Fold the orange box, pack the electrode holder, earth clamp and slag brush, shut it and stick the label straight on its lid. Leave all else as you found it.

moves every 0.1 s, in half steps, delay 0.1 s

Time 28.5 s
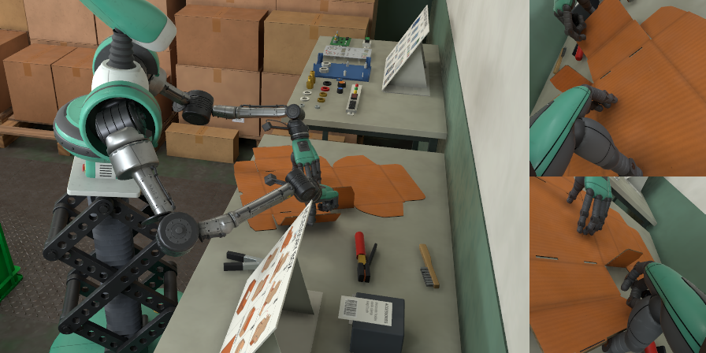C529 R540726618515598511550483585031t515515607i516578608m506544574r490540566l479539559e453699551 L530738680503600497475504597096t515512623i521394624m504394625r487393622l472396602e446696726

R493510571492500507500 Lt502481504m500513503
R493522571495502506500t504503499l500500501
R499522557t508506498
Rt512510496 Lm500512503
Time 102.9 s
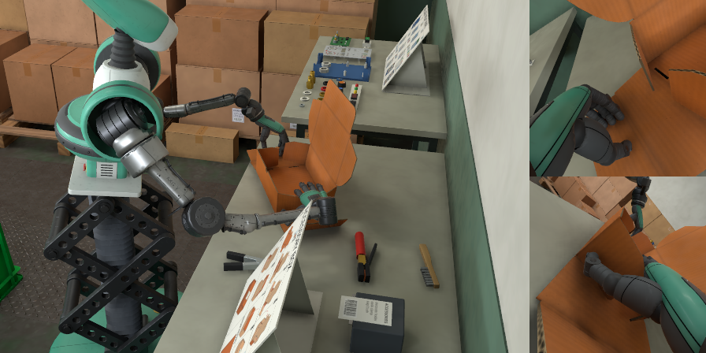C529 R535742635509589545472459587063t587566581i529634606m505653602r482645597l462624584e464700568 L509737729502599485401500490032t515477625i521431626m504430625r488429622l472427609e402708741

Ri503509490l498497505 L489480504489514501500
Ri497512486l497496505 L498464496486528502500
Ri489510487l497497503 L509452489483540502500r500501500
Ri488506492l498500500 L512448484482546501500m499500500
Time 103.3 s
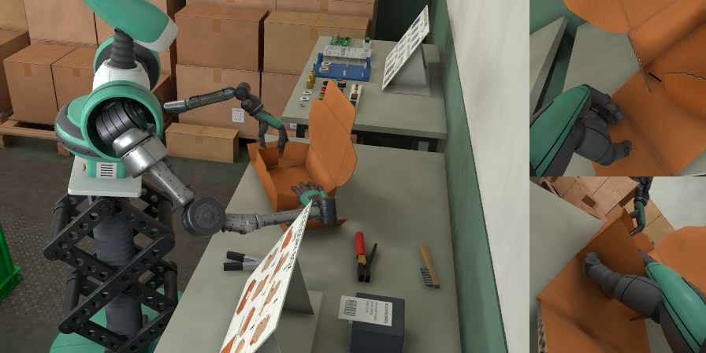C529 R535742635509589545472459587069t587566581i528648591m505653602r482645597l459620589e464700568 L508731728497597476400499508032t515477625i521431626m505430626r488429622l472427609e404704745

Ri487499501l500503496 L515450481487548500500
Ri493496506l503505494 L517458475500550497500
Ri502496507l505505495 L518466471511550496500
Ri512495508l506505495 L518474466516550492500
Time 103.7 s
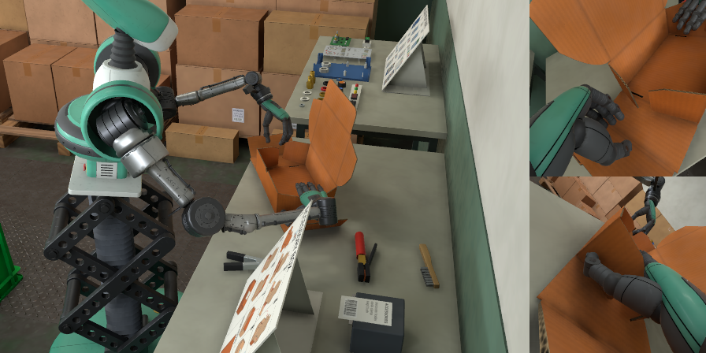C529 R535742635509589545472459587069t587566581i518647593m504653602r482645597l461622586e464700568 L511722723490597477409500542032t515477625i521431626m504430626r488430622l472427609e415700747

Ri511492510l504504495 L518478463516552489500
Ri511491509l500503495 L518482461516552489500
Ri510497502l495503495 L516476462514550488500
Ri506503495l490500497 L516464467513546487500
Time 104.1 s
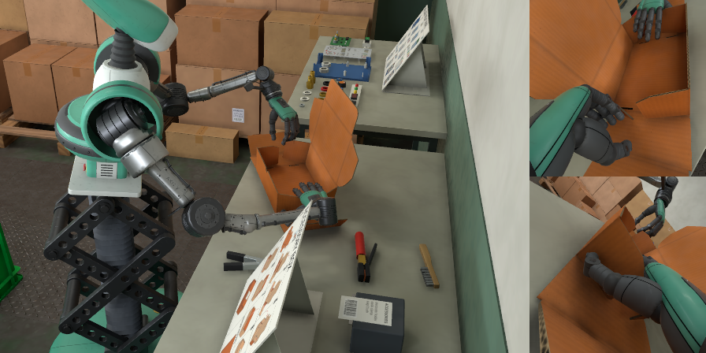C529 R535742635509589545472459587064t587566581i533638603m505653602r482645597l463627580e464700568 L514717716492599492430500572032t515477625i521431626m504430626r488430622l472427609e425696746

Ri498505494l490496503 L517462465511544486500
Ri488505493l491493507 L517470458508540486500
Ri488506492l498491510 L516494457508542483500
Ri488506493l505493509 L514522463510548477500
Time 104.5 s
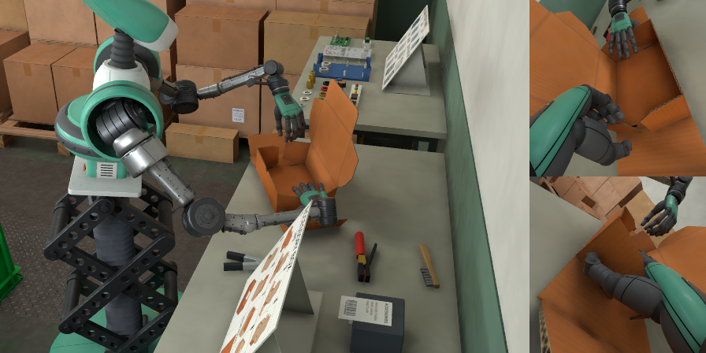C529 R535742635509589545472459587068t587566581i526645594m505653602r482645597l452621585e464700568 L518712709501600500456500590032t515477625i521431626m504430626r488430622l472427609e433694743

Ri490501498l512494508 L510530477510542477500
Ri496496506l511499503 L506520489
Ri504493510l509505496 L501506498501506496500
Ri512494508l505510489 L500500500
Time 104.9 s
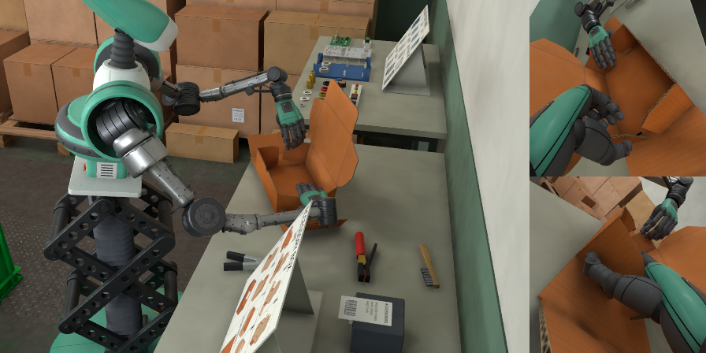C529 R535742635509589545472459587068t587566581i519644596m505653602r482645597l465618591e464700568 L520716706512599503473500596032t515477625i521431626m504430626r488430622l472427609e434695742

Ri511493508l502509489
Ri512496503m499487513l496507491
Ri509500498m499486513l489504493
Ri504504494m499486513l489500498
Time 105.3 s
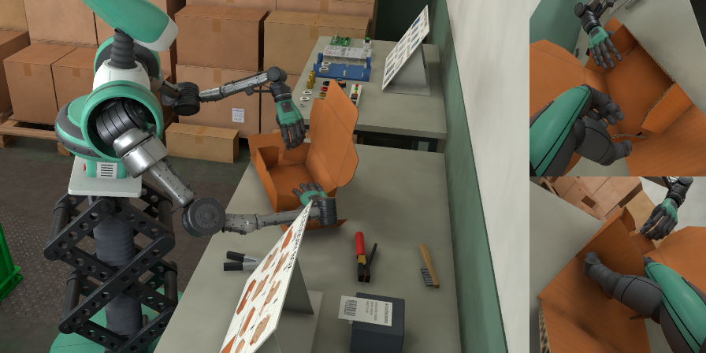C529 R535742635509589545472459587060t587566581i534638602m504644611r482645597l462628578e464700568 L520716706512599503474500596032t515477625i521431626m504430626r488430622l472427609e434695742

Ri495506493m499484511l490496503
Ri489509490m499484510l493494507
Ri488508491m500483509l500490511
Ri488505494m500483508l507491511
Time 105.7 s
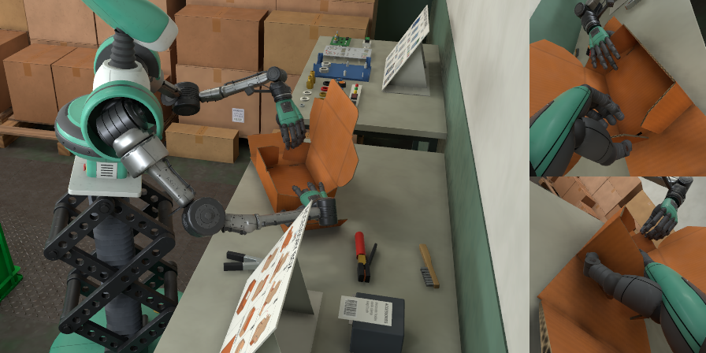C529 R535742635509589545472459587056t587566581i526648591m503625624r482645597l452622584e464700568 L520716706512599503473500596032t515477625i521431626m504430626r488430622l472427609e434695742

Ri490498502m500485506l512493509
Ri496493509m500489503l511498504
Ri506491512m500494501l509504496
Ri511490512m500496500l505510489
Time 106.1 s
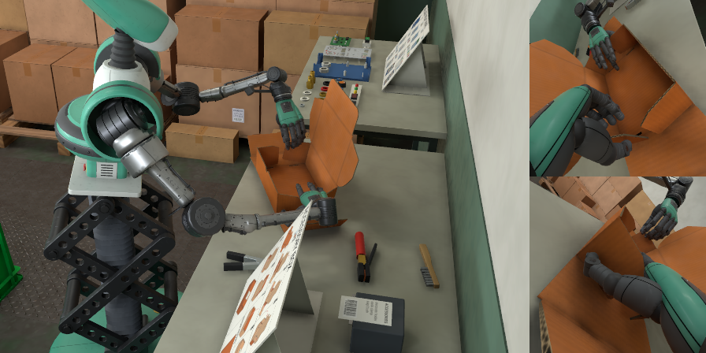C529 R535742635508589545472459587045t587566581i519644597m503609629r482645597l465617592e464700568 L520716706512599503473500596032t515477625i521431626m504430626r488430622l472427609e434695742

Ri511492508m500495500l501509490
Ri512498501m500495500l493509489
Ri511504494m500495500l488506490 L501486506
Ri505507492m500495500l489502495 L499460514
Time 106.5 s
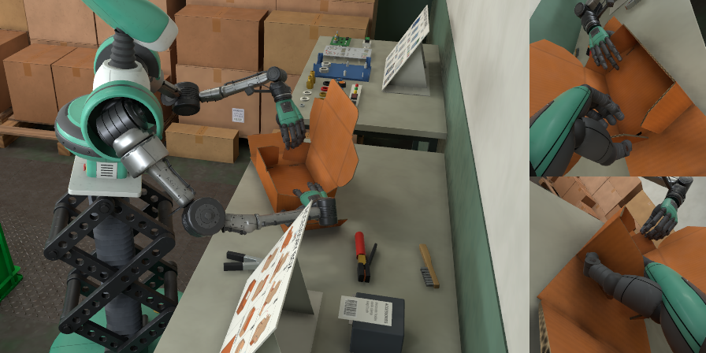C529 R535742635509589545472459587040t587566581i534639602m503604629r482645597l461628578e464700568 L520715706512599503473500596032t515477625i521431626m504430626r488430622l472427609e434694742

Ri496508491m500496499l490496502 L497438523500498500500
R497512500i489508490m500496499l494493509 L494430528499492502500
Ri488506492m500496499l500491512 L491440531495480504500
R497512500 L488460531492464507500
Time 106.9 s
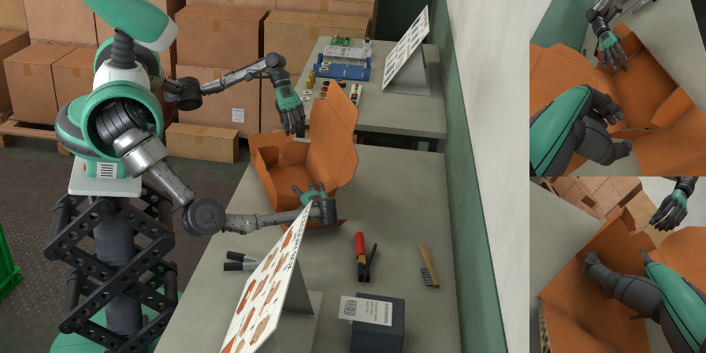C529 R536742635509589545472459587042t587566581i526648590m504598629r482645597l452623583e464700568 L518702711511599503467501594032t515477625i521431626m504430626r488430622l472427609e435690746

R497514500 L486480532491452508500e469510514
L484488533491448508500
L484490533491446508500
L484490533491446508500
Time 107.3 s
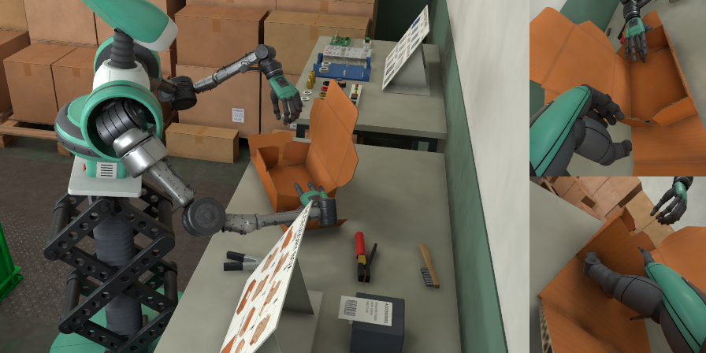C529 R536742635509589545472459586042t587566581i523649588m504597628r482645597l455618590e464700568 L515698718505600499436504577032t515477625i521431626m504430626r488430622l472427609e427692749

R497516500 L484490531491448508500
L483490532490448510500
L484490533490448510500
R497518500 L484490533491446508500
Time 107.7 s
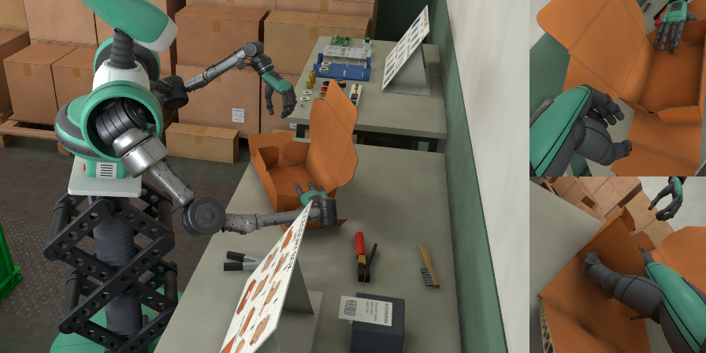C529 R536742635509589545472459586042t587566581i523649588m504597628r482645597l455618590e464700568 L511696724501600493412504547032t515477625i521431626m504430626r488430622l472427609e420693752

L484490531491446508500
Rt499499502i506493509l508506495 L484490531491448508500
Ri510493509m500499500l509506495 L489492524492460507500
Ri512494508l509505495 L495498514496478505500
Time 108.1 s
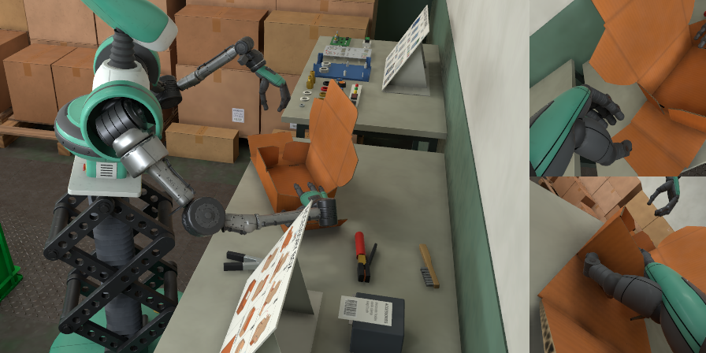C529 R536742635509589545472459586040t586565582i528644595m504597628r482645597l461622587e464700568 L507694730499599486401501514032t515477625i521431626m504430626r488430622l472427609e415693753

Ri509494506l507504495
Ri501495506m500499500l504504495
Ri492497505l498503495 L503500500
hold
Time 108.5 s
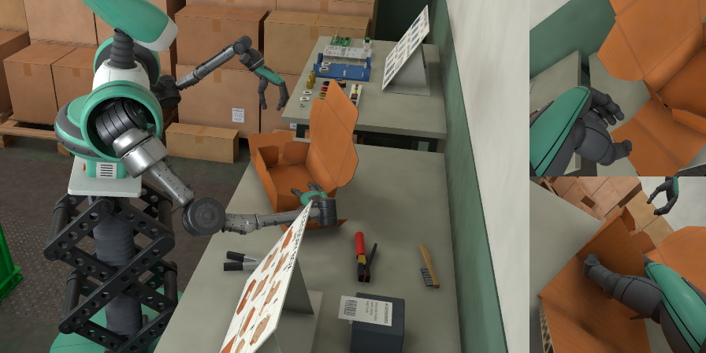C529 R536742635509589545472459586038t586565583i533639601m504597628r482645597l467627581e464700568 L507694731499599486401500511032t515477625i521431626m504430626r488430622l472427609e415693754

hold
L501498498
hold
hold
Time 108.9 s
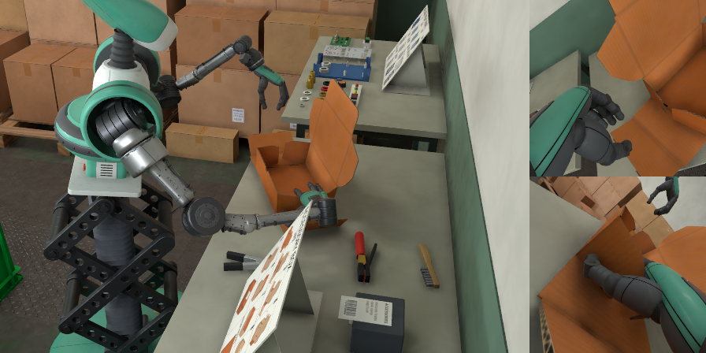C529 R536742635509589545472459586038t586565583i527639602m504597628r482645597l464625583e464700568 L507694730499599486401500511032t515477625i521431626m504430626r488430622l472427609e415693754

hold
R497516500
R498514503498496499500
R495514509498492499500
R492514517500486500500
R491516521499482502500t499499502i499505494l492502495
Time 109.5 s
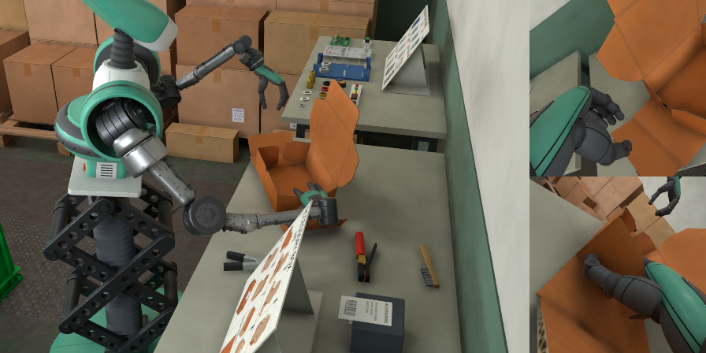C529 R535742636508589546468459585037t586565583i527639602m503596628r482645597l464625583e465699570 L507694730499599486401500511032t515477625i521431626m504430626r488430622l472427609e415693754

R492518524498480503500i498505494l489502495
R490522525498482506500t499499501i498505494l489501495
R489526524495484509500i499504494l492502495
R491532515493488512500i501504494l499503495
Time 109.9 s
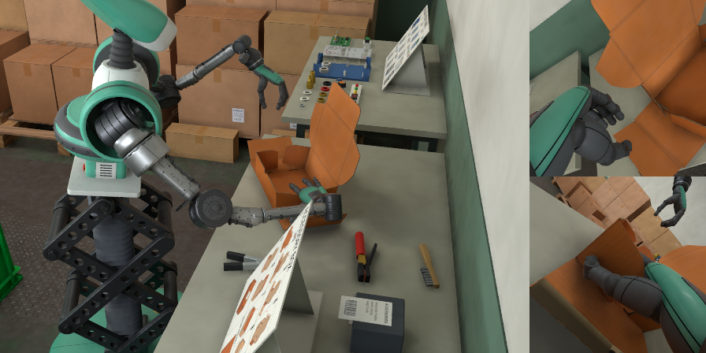C529 R534741640503588548458458580041t585564584i525644596m503596628r482645597l453625581e469697575 L506693730499599486401500511032t515477625i521431626m504430626r488430622l472427609e415693754

R492536507492494514500t501495502i503503494l505503498
R492538504493498515500t503489503i504500499l508499503
Rt500494504i504496506l507497506
R495540504t497501502i502495507l504496506
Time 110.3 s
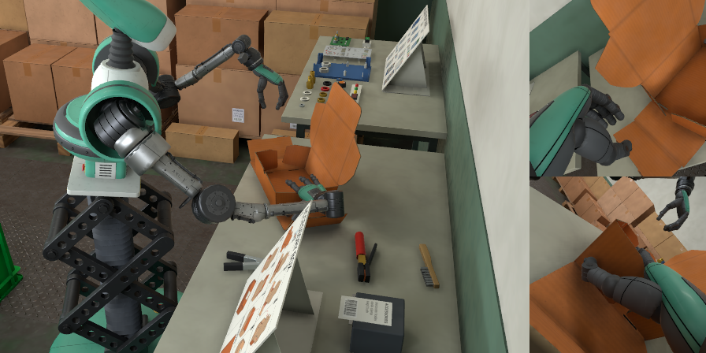C529 R533741641500588547456458579049t587557586i528647591m503596628r482645597l457626580e470696576 L506693730499599486401501511032t515477625i521431626m504430626r488430622l472427609e415693754

Rt496506500i500496506
Rt497506499i497494507
Rt498504499i494496505
Rt499500501i493498503 L510506497500504500500t500501500i500498500m500499500r500499500l500499500
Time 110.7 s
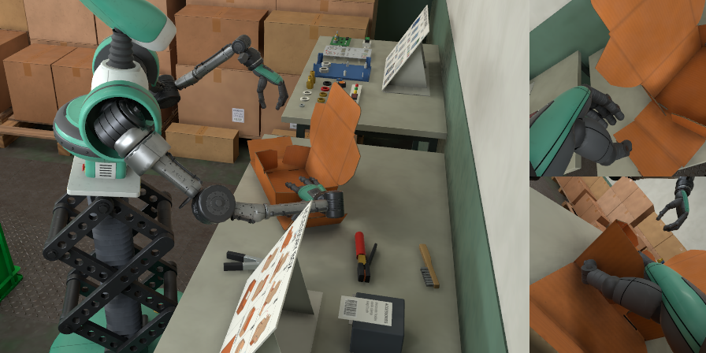C529 R533741641501588547456458579042t583561587i528641600m503596628r482645597l460623585e470696576 L506693730499599486401501511032t515477625i521431626m504430626r488430622l472427609e415693754

R496538505t501494502i494502498 L521516483506528495500
Rt505489501i498506493 L533526467513552490500
R496536505t504489502i502505494 L539532459517566485500r500499500
R496534505494498511500t498500502i508504494 L540534458517568485500
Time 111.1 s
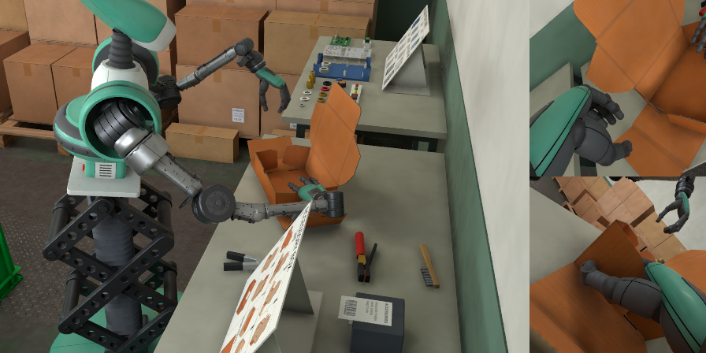C529 R533741641501588547456458579050t586554589i522643598m503596628r482645597l460623585e470696576 L509696726501600492406504535034t515478625i521429626m504429626r488429622l472427609e418693752

Rt494507502i512504494 L539534456517570485500
R498532503t493509501i513503494 L539532456517570485500
R496530502t495507501 L537532458518568483500
R498530503497498510500t497503500i501504493 L536534460518566483500
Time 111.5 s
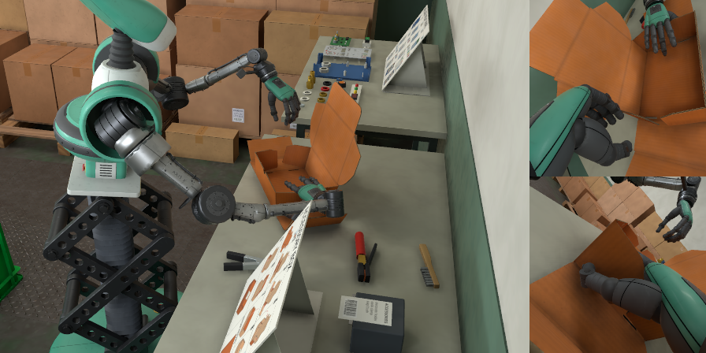C529 R533741641501588547456458580048t581558591i535647592m503596628r482645597l460623585e470696576 L517703717511599502435506576034t515478625i521429626m504429626r488428622l472427609e426693749

R498528503t501499499i491505493 L534540463515564487500
Rt506494497i488505493 L530546468514556488500
R496526505t509491496i488505493 L521550479509538492500
R498524503495500509500t502497499i488503494 L513552490504518495500
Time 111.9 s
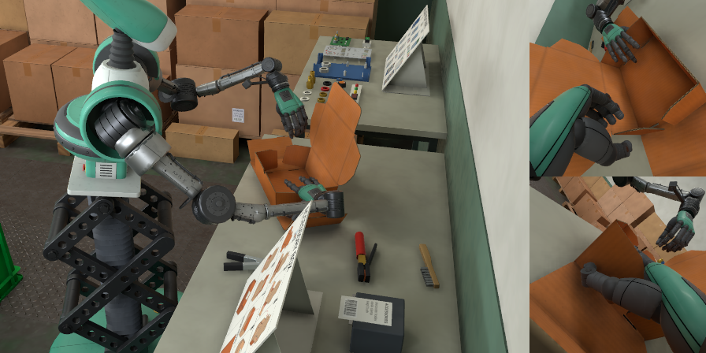C529 R533741641501588547456458579052t584556589i526650589m503596628r482645597l460623585e470696576 L523710710522597506472501596034t515478625i521429626m504429626r488428622l472427609e433693744

R498524503t495504503i493501497 L507554498
R498522503497498508500t491507504i500495507 L503554502
Rt492507503i510490515 L503552502
R498520503497498508500i511489515 L503550502
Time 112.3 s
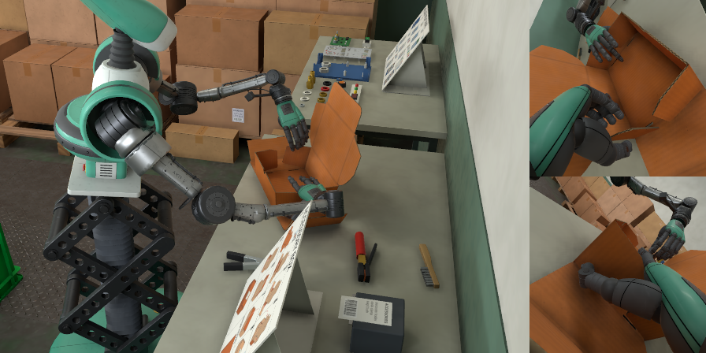C529 R533740641501588547456458579050t581558591i519649588m503596628r482645597l460623585e470696576 L523721709524597505476500597034t515478625i521429626m504429626r488428622l472427609e431696743

Rt499501500i511488513 L503534502
Rt504498498i510488510
Rt507494496i506493505
Rt509490496i500503498
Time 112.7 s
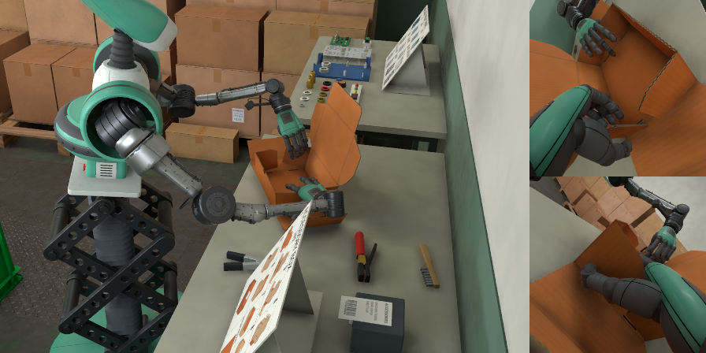C529 R533740641501588547456458579043t582557591i534634605m503596628r482645597l460623585e470696576 L524726709524597505476501597034t515478625i521429626m504429626r488428622l472427609e430697743

R499520502t501498501i490511490 L503502500
Rt493505504i489513487
Rt490508505i489511486
Rt492506503i490509486 L504504501
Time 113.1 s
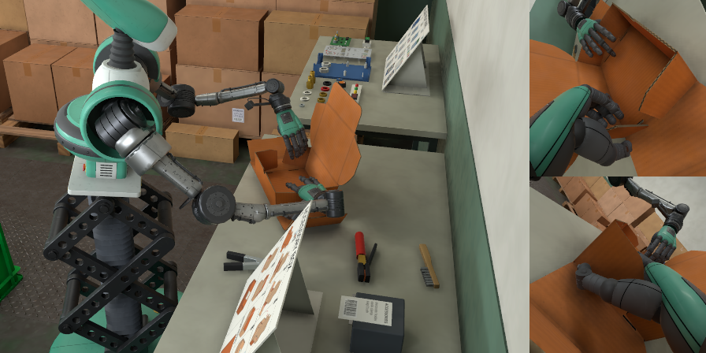C529 R533740641501588547456458579051t583555591i525645595m503596628r482645597l460623585e470696576 L523726709524597505476501597034t515478625i521429626m504429626r488428622l472427609e430697743

Rt495504501i494504492
Rt500501499i501498503
Rt505498496i511490514
Rt507494496i511490514
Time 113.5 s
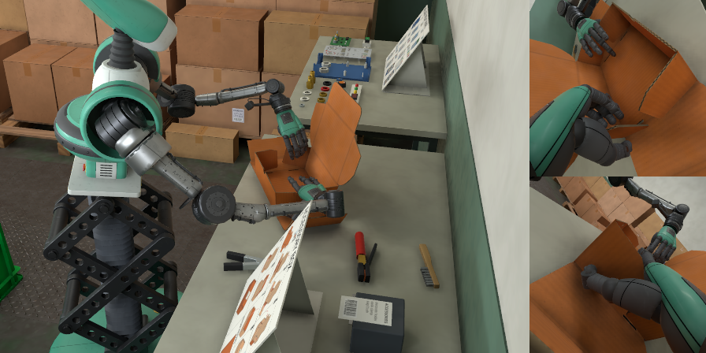C529 R533740641501588547456458579050t580557593i520649588m503596628r482645597l460623585e470696576 L524726709524597505476501597034t515478625i521429626m504429626r488428622l472427609e430697742

Rt507492497i511487513
Rt497501502i509487511m500514497
Rt492506504i505492507m501518497
Rt491508504i498502499m501518496
